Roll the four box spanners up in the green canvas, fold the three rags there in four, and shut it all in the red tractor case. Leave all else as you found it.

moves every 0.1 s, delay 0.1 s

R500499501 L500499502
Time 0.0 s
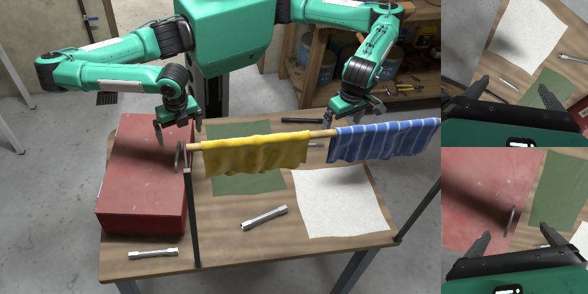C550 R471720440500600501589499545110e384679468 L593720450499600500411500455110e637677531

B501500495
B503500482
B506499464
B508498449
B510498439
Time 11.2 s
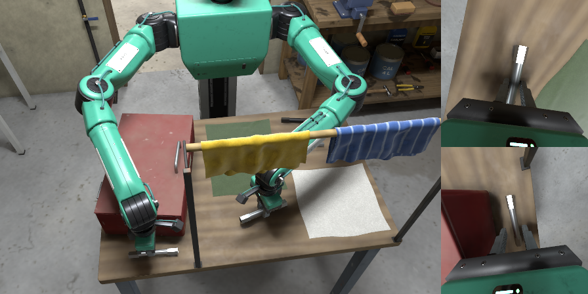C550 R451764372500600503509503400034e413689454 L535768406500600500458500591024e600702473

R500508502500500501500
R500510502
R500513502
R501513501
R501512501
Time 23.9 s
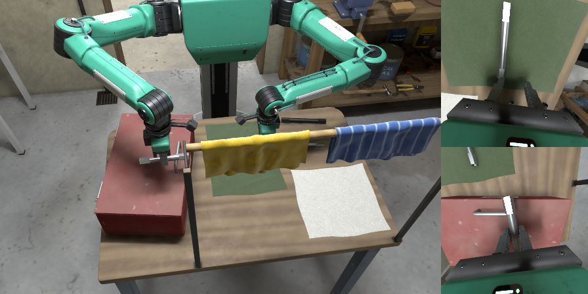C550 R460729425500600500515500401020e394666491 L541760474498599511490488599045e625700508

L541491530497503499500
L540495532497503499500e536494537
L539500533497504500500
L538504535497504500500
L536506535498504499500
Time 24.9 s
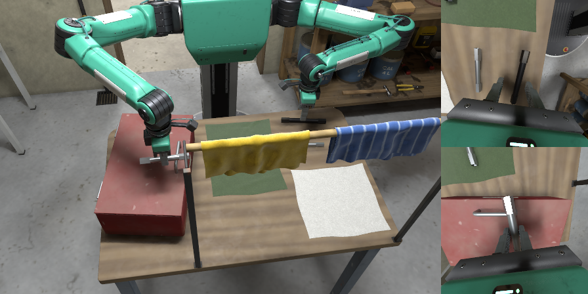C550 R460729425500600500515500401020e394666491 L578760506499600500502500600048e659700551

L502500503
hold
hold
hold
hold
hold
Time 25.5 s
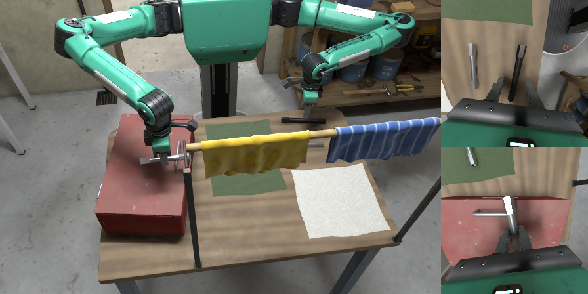C550 R460729425500600500515500401020e394666491 L580760508500600500503500600048e660701554

hold
L499499501
hold
L499499501
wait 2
L500502501
L500506501500500500496
L500511502
L500516502500500500497
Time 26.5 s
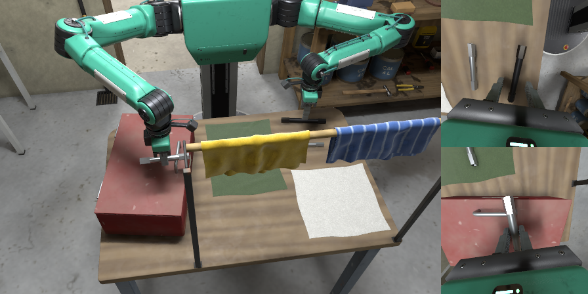C550 R460729425500600500515500401020e394666491 L580762508500600500503500600044e660701554

L500519503e501504500
L500519502
L500516502
L500514502
L500509501
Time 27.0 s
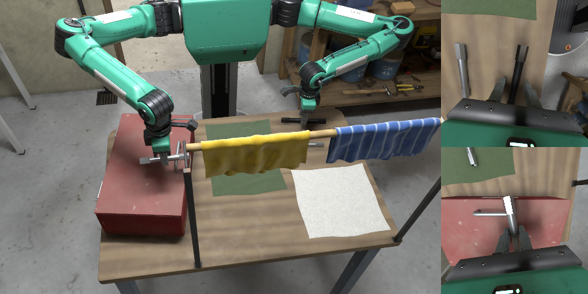C550 R460729425500600500515500401020e394666491 L580771509500600500503500600041e660704554

L500506501
hold
hold
L499499500
hold
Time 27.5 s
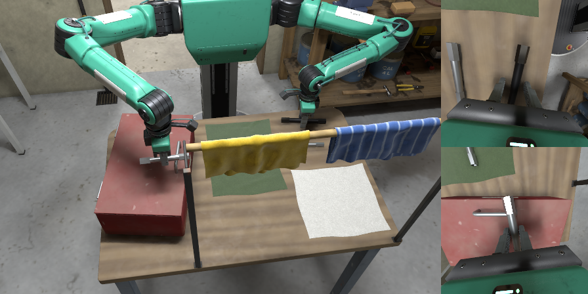C550 R460729425500600500515500401020e394666491 L580774509500600500503500600041e660705554

hold
hold
L500499501499500500494
hold
L500499501500500500494
hold
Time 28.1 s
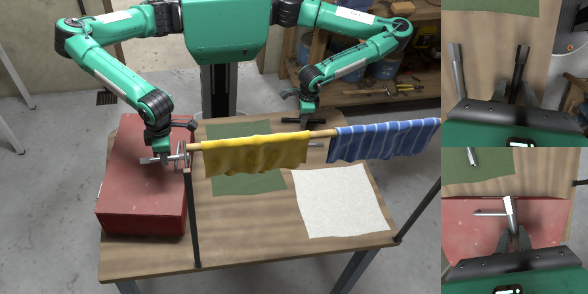C550 R460729425500600500515500401020e394666491 L580774509500600500503500600030e660705554

L499499501500500500494
hold
L500499501500500500494
hold
L500499501500500500494
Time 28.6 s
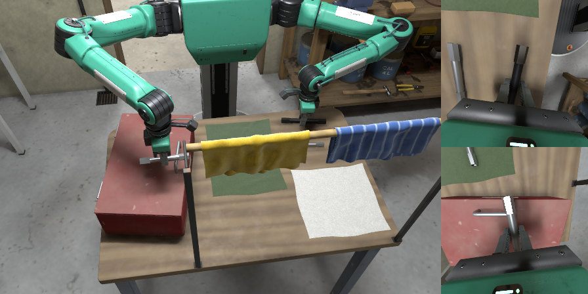C550 R460729425500600500515500401020e394666491 L580774509500600500503500600022e660705554

hold
L500499501500500500494
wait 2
L499496500
L497492499
L495486497
L493481496
L487478490500499500500
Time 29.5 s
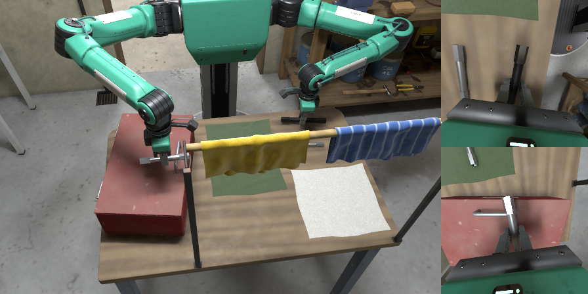C550 R460729425500600500515500401020e394666491 L579771508500600500503500600021e660704553

L481479484500498500500
L474483477500497500500
L468487472499496500500e476493457
L464489469499496500500
L463490467500496500500
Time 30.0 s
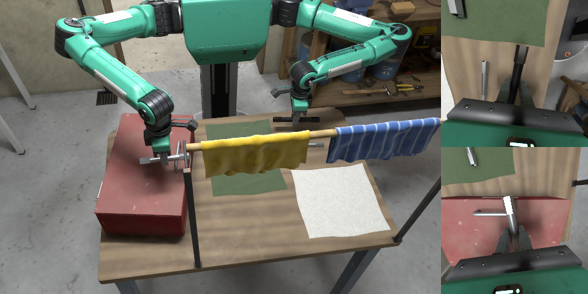C550 R460729425500600500515500401020e394666491 L568762498500600500499500600021e652701537

L462491466500496500500
L462492466499496500500
L463495466499497500500
L464498466499497501500
L465502465499497501500e462500470
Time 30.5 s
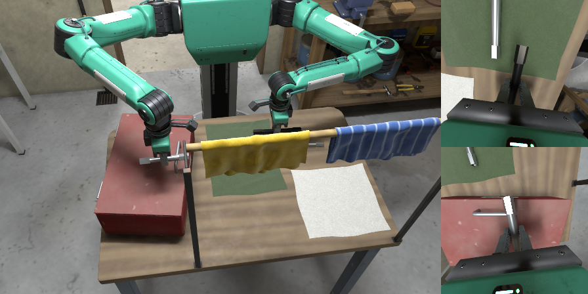C550 R460729425500600500515500401020e394666491 L549759479500600500492500600021e634700515

L466504465499497500500
L466505465499498500500
L467507467499498500500
L473509472
L480510479499499501500
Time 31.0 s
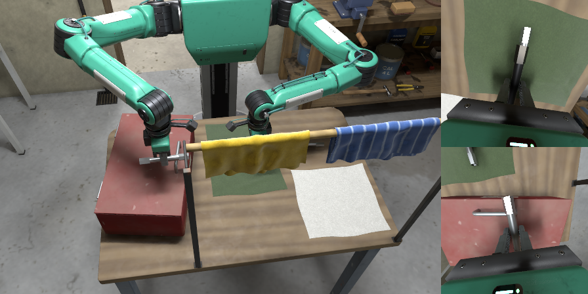C550 R460729425500600500515500401020e394666491 L530762460500600500487500599021e613701501

L489509488
L495508494
L499505498
hold
hold
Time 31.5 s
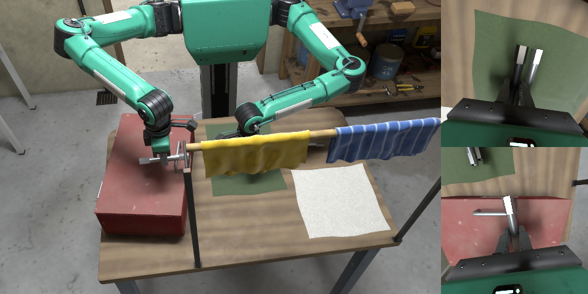C550 R460729425500600500515500401020e394666491 L523766453500600500486500599021e605704497

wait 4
L501499502
hold
hold
L501498501
hold
L501500501
L501502501
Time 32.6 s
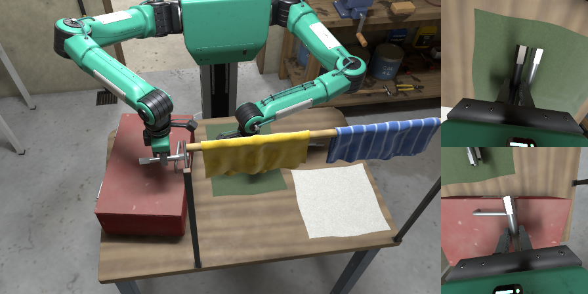C550 R460729425500600500515500401020e394666491 L524767453500600500486500599021e606704497

L501504501
L501506501
L500509501
L500510501e497502499
L501508501e497502499
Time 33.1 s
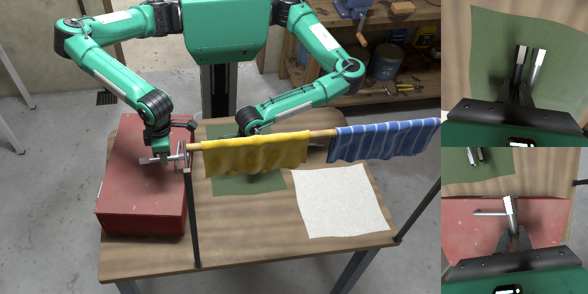C550 R460729425500600500515500401020e394666491 L524771453499600500486500599021e606706497

L501505501
L501504501500499500500
L501501501
hold
hold
L500499501500500500510
